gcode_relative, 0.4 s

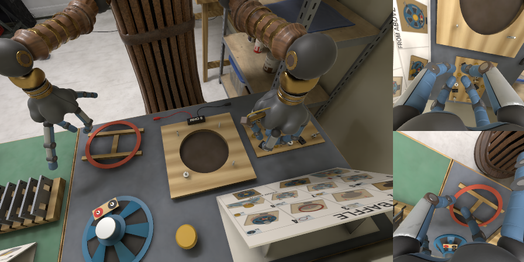R 350 -425 94, 0 0 -100, 50 86 0, 24, tips 0 -22 179, 146 0 158, 0 22 178, -146 0 158. L 652 130 114, 0 -1 -100, -70 -71 0, 25, tips 0 22 179, 22 0 179, 0 -22 179, -22 0 179. Base. Camera 860 -173 621, -53 18 -83, 39 92 -4

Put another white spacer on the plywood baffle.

T1 G91 G1 X0.1 Y0.4 Z0.2 A0.0 B0.0 C0.0 S24.0
T2 G91 G1 X8.6 Y90.8 Z-4.6 A-0.1 B-0.1 C3.5 S24.7
